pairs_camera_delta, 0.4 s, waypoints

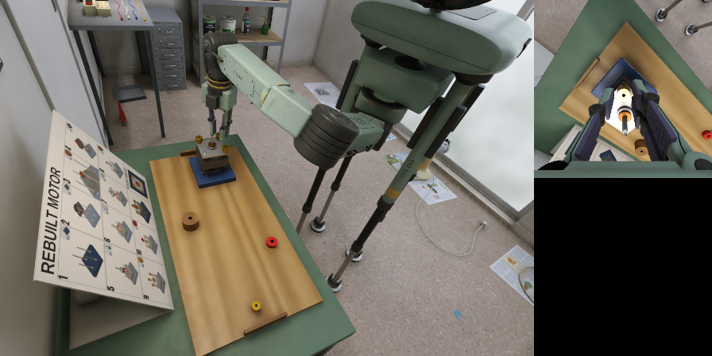R -147 -144 842, -14 71 69, 91 37 -19, 26. Base. Camera 646, 14 -71 -69

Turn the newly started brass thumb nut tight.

position x=+0 y=+0 z=+0 rotation rx=+7.6 ry=-39.6 rz=-39.0 | base forward=+0 left=+0 turn_left=+0.0
